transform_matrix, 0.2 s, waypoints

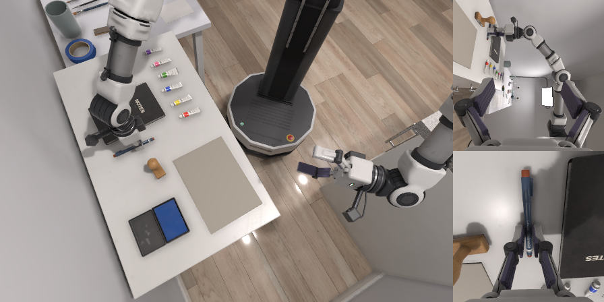R 665 -424 16, 0 0 -100, -71 -71 0, 13. L 647 38 230, 0 -100 -1, 0 -1 100, 96. Camera 875 -103 753, -35 -6 -94, -29 96 5
right matrix: 0.709 -0.705 -0.002 0.665 -0.705 -0.709 -0.005 -0.424 0.002 0.005 -1.000 0.016; gripper: 0.013
left matrix: 1.000 0.001 0.002 0.647 0.002 -0.006 -1.000 0.038 -0.001 1.000 -0.006 0.230; gripper: 0.096

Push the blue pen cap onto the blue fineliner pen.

right matrix: 0.709 -0.705 -0.002 0.665 -0.705 -0.709 -0.004 -0.424 0.001 0.004 -1.000 0.016; gripper: 0.028
left matrix: 1.000 0.001 0.002 0.647 0.002 -0.006 -1.000 0.037 -0.001 1.000 -0.006 0.231
